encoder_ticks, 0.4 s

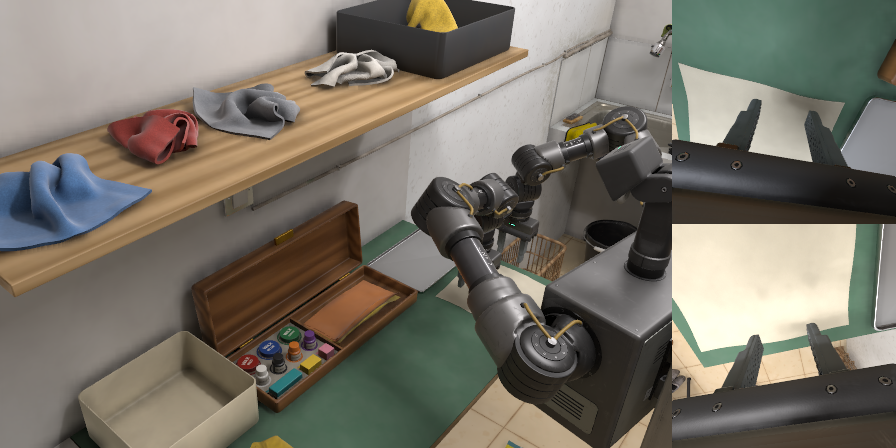R joints 115 36 -126 106 -65 13 56, 522 -296 80, 2 0 -100, 98 19 2, 50. L joints 107 -15 -108 79 -71 19 -75, 483 -92 82, 2 1 -100, 98 18 2, 51. Torso joints 665. Base. Camera -331 991 1060, 67 -53 -52, -62 -79 0
3359,2456,618,3253,1311,2199,2687,50,3261,1875,818,2942,1236,2267,1195,51,665,0,0,2048

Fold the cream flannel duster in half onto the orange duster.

3360,2465,614,3249,1308,2203,2672,50,3259,1860,817,2919,1236,2278,1189,51,665,0,0,2048
